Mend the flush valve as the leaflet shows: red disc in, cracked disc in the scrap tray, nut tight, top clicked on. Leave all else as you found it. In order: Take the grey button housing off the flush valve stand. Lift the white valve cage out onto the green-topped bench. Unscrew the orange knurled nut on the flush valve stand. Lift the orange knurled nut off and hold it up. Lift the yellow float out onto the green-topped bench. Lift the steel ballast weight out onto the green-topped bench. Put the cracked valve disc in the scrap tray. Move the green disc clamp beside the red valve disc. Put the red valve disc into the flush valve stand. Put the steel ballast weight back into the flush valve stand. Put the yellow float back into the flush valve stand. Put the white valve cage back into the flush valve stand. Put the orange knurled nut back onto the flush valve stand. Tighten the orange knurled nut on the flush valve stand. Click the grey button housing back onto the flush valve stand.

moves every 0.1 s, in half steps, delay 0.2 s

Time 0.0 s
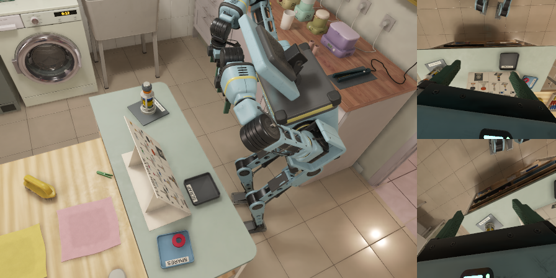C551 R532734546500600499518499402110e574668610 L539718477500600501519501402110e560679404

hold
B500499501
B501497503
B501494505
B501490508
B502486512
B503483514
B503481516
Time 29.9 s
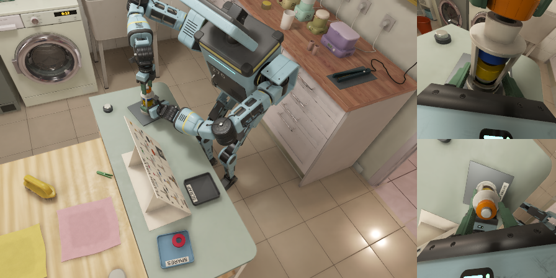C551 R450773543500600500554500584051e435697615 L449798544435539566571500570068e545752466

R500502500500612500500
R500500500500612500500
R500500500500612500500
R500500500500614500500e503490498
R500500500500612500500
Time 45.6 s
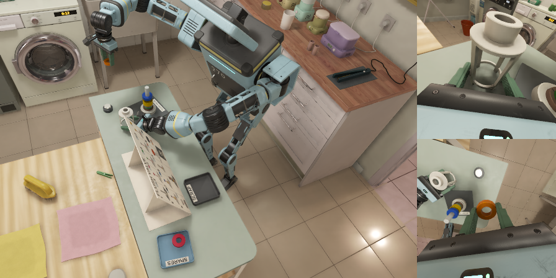C551 R404747557500600500421500561040e436700627 L426805515415539535538500593068e534743474

L501500502499500498520
hold
hold
L500502500
L504498499
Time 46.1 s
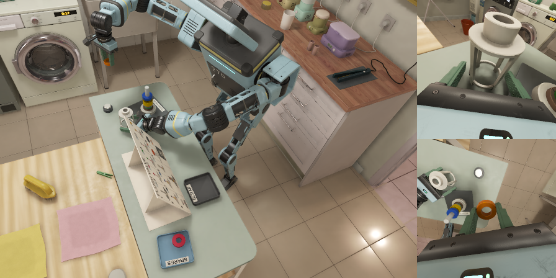C551 R404747557500600500421500561040e436700627 L426805516415539535538500593088e534742475

L510492497500498500500
L523482491500496500500
L538474484499492498500e507438475
L553466481498490497500e515430467
L565460484499488496500e521428465
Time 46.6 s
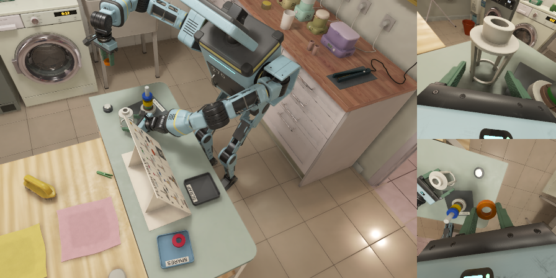C551 R404747557500600500421500561040e436700627 L431802514414540532535500594088e534733472

L568460495497496492500e530436463
L566466511494514489500
L558468524493526488500
L553472535495530486500
L545470544495530486500
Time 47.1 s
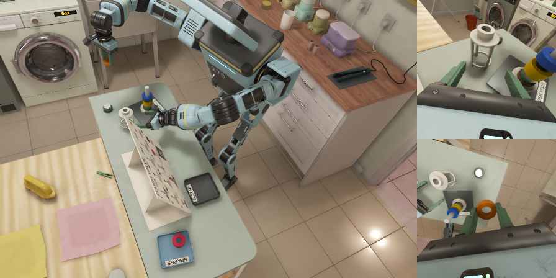C551 R404747557500600500421500561040e436700627 L447793514418547532537502593088e540718464

L535470551493532488500
L524470557493530488482
L515472561493530488500
L510474554494526489500
L506482538496518491500
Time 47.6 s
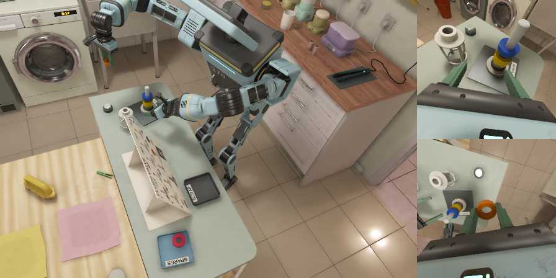C551 R404747557500600500421500561040e436700627 L458785527436558550562501578077e543707463

L503490520496510495500
L501496512
hold
hold
L500500500
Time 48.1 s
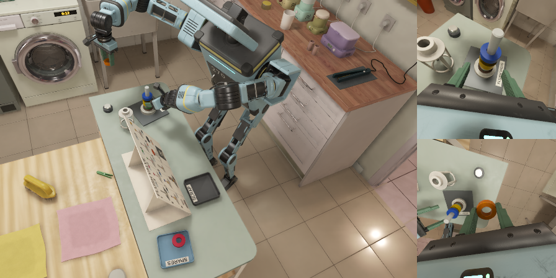C551 R404747557500600500421500561040e436700627 L459781535445563555571500570070e541703467

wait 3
L495506506
L486514515
L476528528
L469536535
L471534534
L475528531
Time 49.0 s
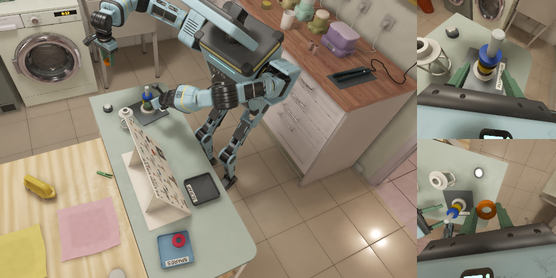C551 R404747557500600500421500561040e436700627 L455786539445563555571500570070e535708472

L484520522
L489512513
L494506505
hold
hold
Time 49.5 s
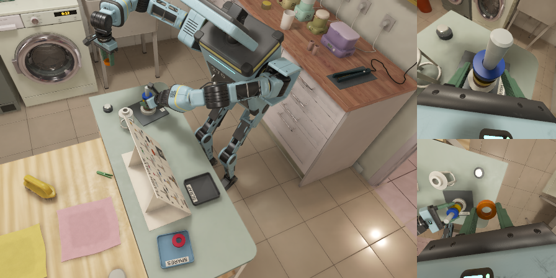C551 R404747557500600500421500561040e436700627 L450792545445563555571500571070e531713478

L500500500500502500476
hold
hold
hold
hold
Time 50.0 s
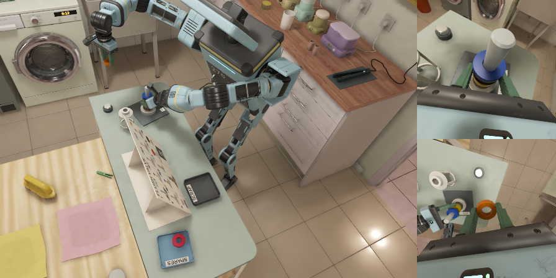C551 R404747557500600500421500561040e436700627 L450792545446563556572500570051e531713477

hold
L500490500500500500493
L500476500
L500456500
L500440500500500500504
L499420498
